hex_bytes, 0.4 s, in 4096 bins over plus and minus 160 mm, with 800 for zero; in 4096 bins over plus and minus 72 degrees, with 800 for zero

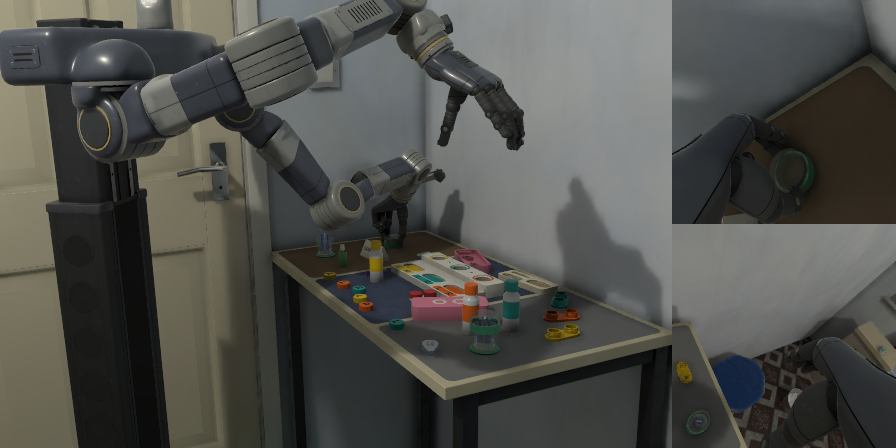R 213 128 1068, 6 100 5, 84 -2 -54, 96, tips 15 -12 123, 21 106 124, 4 106 125, -13 107 122, -28 104 102. L 137 471 1810, 0 100 0, 51 0 -86, 51, tips 16 -20 124, 23 -95 127, 6 -78 125, -10 -40 64, -21 -39 58. Base. Camera 495, -1 23 97, 100 4 0

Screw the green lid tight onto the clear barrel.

800800800800800800000800800800800800800800800800800800800800800800800800800800800800B7A8117717AC7F688B7F77F88B37AA8008017DF80F7F37E0800800800
